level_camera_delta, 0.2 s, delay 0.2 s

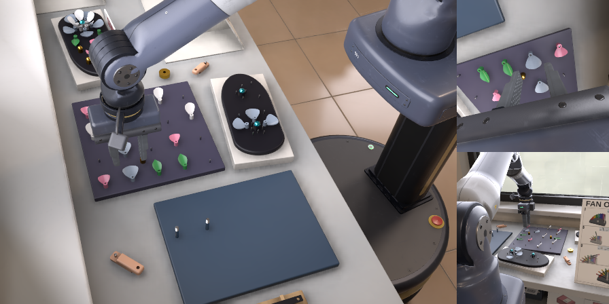R -126 750 599, 0 100 0, -94 0 -33, 38. Base. Camera 815, 5 77 63, 100 -7 0

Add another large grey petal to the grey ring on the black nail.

R498508498499499501500 B500500500
